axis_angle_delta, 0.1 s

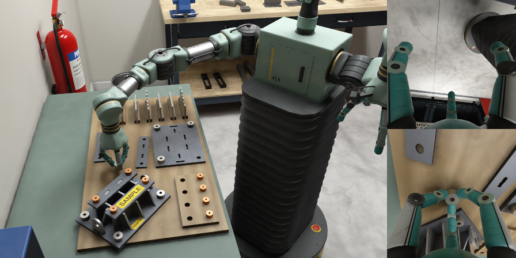R 659 -321 892, 0 0 -100, -57 82 0, 20, tips 0 -16 145, 16 9 146, -16 10 146. L 334 361 1186, 0 0 -100, 0 -100 0, 142, tips 0 82 147, 71 -41 147, -71 -41 147. Base. Camera 1208 510 1753, -61 -53 -60, -65 76 -1

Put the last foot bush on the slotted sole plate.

right position: -0.6 0.5 3.1; rotation: -0.36 -0.84 0.40 0.1; gripper: 0.5; thumb: 0.0 2.2 -1.3; index: -2.9 -1.7 -2.1; middle: 2.8 -1.7 -2.0
left position: 0.0 0.0 0.0; rotation: 0.32 -0.95 -0.03 0.1
base: 0.0 0.0 0.0
